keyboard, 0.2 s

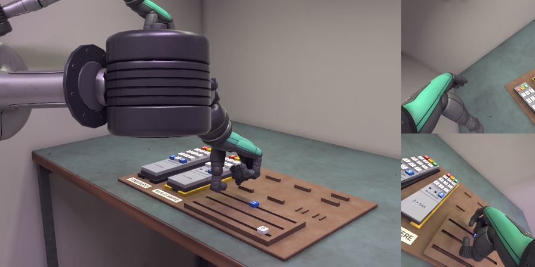R 57 333 810, 0 100 1, 74 -1 67, 15, tips 17 26 106, 17 68 108, 7 44 74, -10 40 66, -21 39 60. L -108 98 1190, 0 100 0, -71 0 -70, 96, tips 15 12 123, 21 -106 124, 4 -106 125, -13 -107 122, -28 -104 102. Base. Camera 378, 0 26 96, 100 1 0

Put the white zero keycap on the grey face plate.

R> d16 s41 x1 index 0 -1 -1
